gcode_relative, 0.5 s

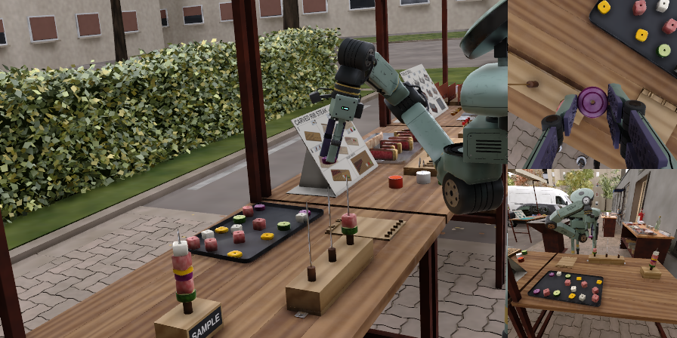R 533 139 1094, 26 14 -95, 49 -87 1, 34. Base. Camera -79 1475 1437, 52 -82 -24, -86 -51 -9

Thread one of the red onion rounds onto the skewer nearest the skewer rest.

G91 G1 X-51.8 Y28.2 Z-3.3 A-0.1 B-0.1 C4.2 S0.0
